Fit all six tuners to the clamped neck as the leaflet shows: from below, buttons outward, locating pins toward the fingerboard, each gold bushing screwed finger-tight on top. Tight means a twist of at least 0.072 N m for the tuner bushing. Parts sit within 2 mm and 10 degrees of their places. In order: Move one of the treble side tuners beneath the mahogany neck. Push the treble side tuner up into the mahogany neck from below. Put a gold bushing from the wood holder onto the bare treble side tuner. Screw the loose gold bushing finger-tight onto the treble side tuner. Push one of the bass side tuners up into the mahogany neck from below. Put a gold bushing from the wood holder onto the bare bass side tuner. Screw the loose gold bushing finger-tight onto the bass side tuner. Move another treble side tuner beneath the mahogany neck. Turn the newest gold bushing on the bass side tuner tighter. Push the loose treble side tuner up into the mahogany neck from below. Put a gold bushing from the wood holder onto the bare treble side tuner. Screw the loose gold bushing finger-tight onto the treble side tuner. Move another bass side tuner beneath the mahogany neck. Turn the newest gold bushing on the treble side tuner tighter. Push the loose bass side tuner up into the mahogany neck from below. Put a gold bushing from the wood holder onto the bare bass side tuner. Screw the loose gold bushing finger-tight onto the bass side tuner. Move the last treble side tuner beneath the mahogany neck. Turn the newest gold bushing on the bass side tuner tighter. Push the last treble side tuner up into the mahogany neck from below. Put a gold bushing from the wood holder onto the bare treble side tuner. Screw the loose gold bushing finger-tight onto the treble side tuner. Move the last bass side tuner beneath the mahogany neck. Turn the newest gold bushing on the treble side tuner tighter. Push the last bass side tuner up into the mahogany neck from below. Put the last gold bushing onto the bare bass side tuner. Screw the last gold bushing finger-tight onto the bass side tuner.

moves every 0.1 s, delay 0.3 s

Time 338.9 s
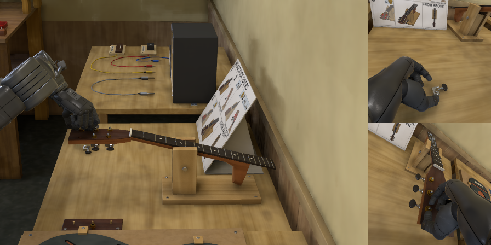C523 R423667626500600500598500480006t518532607i518562608m506543573r490541563l478539558e409606553 L412705700509572431401500486020t515478624i515428626m506456574r490460566l479461559e307667716

R500498499500469500500r500499501 L500501498
R501498499500448500500r500499501e518509455 L500504495
R501499499501437501500 L500508493
R501500499500436501500e524528450 L501511492
R500499500501440500500 L501511494
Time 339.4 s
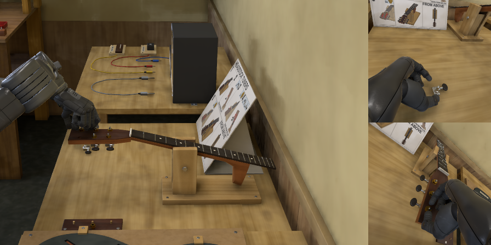C523 R423667626500600499600500504006t518532607i518562608m506543574r490541565l478539560e410606549 L412705700509572431401500486020t515478624i515428626m506456574r490460566l479461559e307668716

R499498501501442500500 L500510494
R499499501501446500500e516535478 L499507495
R500499501501447500500e516541491 L500505495
R500499501501446500500e517552503 L500503497t500495500i500506500
R500500500501445501500 L499503497501501500500
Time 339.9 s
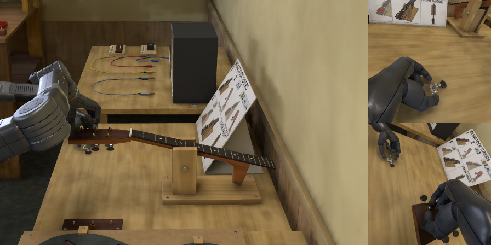C523 R424667627500600499542501591006t518532607i518562608m506543574r490540566l478539560e423622526 L413711697509572431401500486020t515478624i515428626m506456574r490460566l479461559e308669716

R499499500501443501500 L500498499t500495500i500506500
R498499500500440500500 Lt499495500i500506500
R497499500500437500500t500503500i500497500 Li500506500
R497499500500434500500t500505500i501495500 L499499499t499498499i500503499
R497500499501440500500i501495500 Lt500492498i501510497m500500499r500500499l500500499
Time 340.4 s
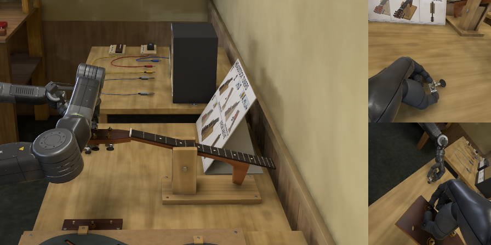C523 R424667627499600500462500592006t518532607i518562608m506543574r490540566l478539560e428639531 L413712696509572431401500487013t516473625i515434626m506456574r490460566l479461559e308670716

R498499499500460500500t500498500i501495500 Lt501484495i502516494m500500497r500500497l501500497
Rt500502497i500496497 Lt501481494i503518494
Ri500497497m500500498r500500498l501501498 Lt501481494m500500497r500500497l501499497
R500500498500505499500t500506498i500497498e502497494 L500498498t500486496i502513496m500500497r500500497
R500499498500527499500m500500497r500500498 L500495498t500492498i501508498m500500497l500500498
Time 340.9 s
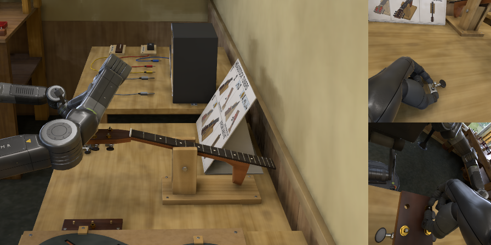C523 R423667628499600500404499529002t518533607i519557608m506543574r490540566l478539560e424644556 L413712696509572431401500487010t516471624i515437625m506456572r490460563l479461557e308669716

R501499498500549499500i501495498r500501498l500500498 L500491495m500500497r500500497l500500498
R501499497500563499500t501505498m500500498e511498442 L501484487500501500500t500491498m500500497l500500498
R501500497500565500500t501506498i501495498m500500498r499501498 L501480477500502500500m500500497r500499497l500499498
R500500497501562500500t502506497i501494498l500500499e499476452 L502478465500504500500e504494501
R500500498501557500500t502507497 L502478458500504500500t501491498m500500497l500499499
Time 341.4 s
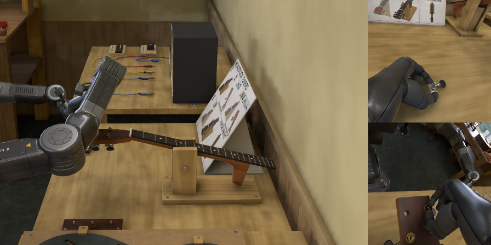C523 R424667628500600500424501565001t517535606i519557607m506543571r490541563l479540557e427644547 L413710696509572431401500487010t515472624i515436626m507456568r490460559l479460554e308669716

R499500497501555500500e490460477 L504480452500505500500r499499499l500499499
R499500497501553500500t502508496i501493496m500500499r500500499l500501499 L504485449499505500500t501490498m500499498
R499500497501553500500 L504489445499506500500i501510497r500499499
R499500498500554499500t503510495i502492496m500501498r500500498 L504494444500506500500t501491498i501509498r500498499
R498500498500557499500 L505499441500507499500
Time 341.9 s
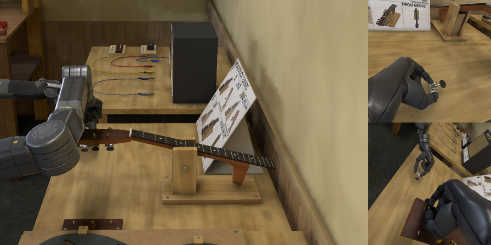C523 R424667627500600499521501598000t517535606i519557608m507543569r490541561l478540555e425628525 L415700675503572431400500495011t515472624i515436626m507456563r490458557l478458552e311668716

R498500498500561499500t503511494i502490495l501500499e480462538 L505508437500507499500
R498500498500563499500 L505514437500507500500
R498500499500565499500t503513493i501489494m500500499r500501499 L504518440500506500500e533517490
R498500499500563499500e474480555 L503518449500505500500t502489497i502511497
R498500499500544499500t504514492i501488493m500500498r500501499l500500499 L503514462500503499500t501487497i502513496
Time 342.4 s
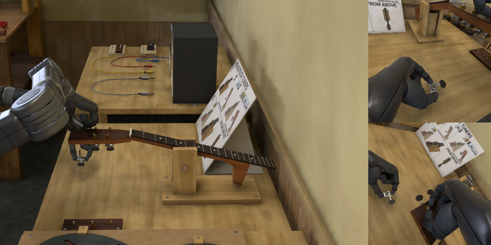C523 R424667626499600500587501549001t517535606i520557608m507544567r490541560l478541554e419615533 L417701649497572431400500505011t515472624i515436626m507455563r490457556l478458551e321673715

R499500500499522499500t503512494i500489494m500500499 L502510474500503500500t501485496i502515495
Rt501505498i501496498 L501505487t501487497i502513496
Rt499500500i502500500m500500501r500500501l500500501 Lt501491498i502509498
Rt500499500i501501500
Rt500497500i501502500
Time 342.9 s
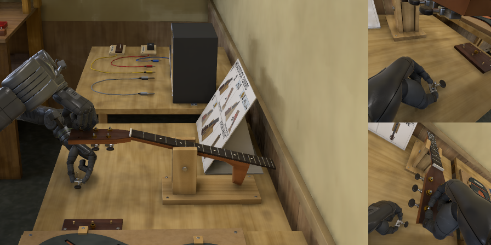C523 R423667625500600500598500479001t517535607i519557608m507544565r490542558l478541553e409606553 L419709629491572431401500513010t515471624i515437626m507455563r490457556l478458551e334681710

Rt500497500i500503500 Li501509497
Rt500496500i500503500
Rt501499500i499504500m500499504r500499502l500500502
R499498499501489500500i498503500m500499505r500498503 L499500499
R500499499501469500500t501501500m500500506r500499504e510502473 L500501499500499500500
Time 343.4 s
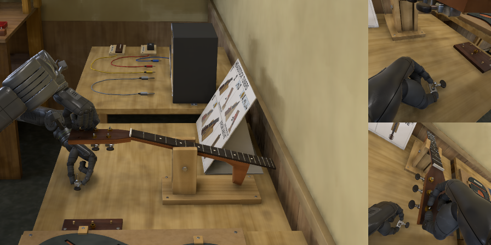C523 R423667626500600499598500479005t516532606i521559608m507544566r490542559l478541554e409606553 L419709629491572431401500512011t516472625i516436626m507455563r490457556l478458551e334681710

R501499498501451500500r500499503l500500502 L500503499500498500500
R501499499500442499500i499501500r500500502 L501505498499498500500
R501500500500441500500r500500502e522525452 L501506499499498501500
R500499501500440500500m500500501l501500501 L500505500499498501500
R500499500501441500500 L499503500
